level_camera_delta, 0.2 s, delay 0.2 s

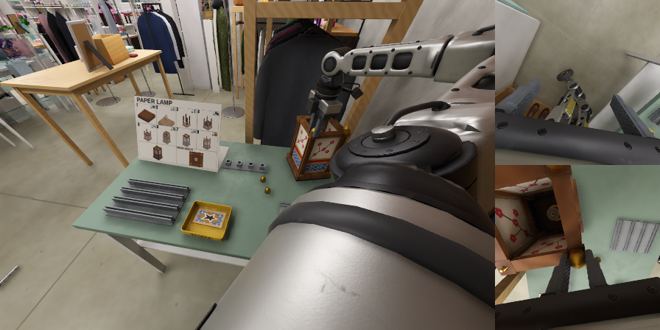R 232 322 490, 0 100 0, 16 0 -99, 24. L -410 242 -259, 0 100 0, -20 0 98, 110. Base. Head -50 45. Camera 573, 0 71 71, 100 0 0

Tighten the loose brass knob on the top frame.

R501501500500521500476 L500500500 E501500
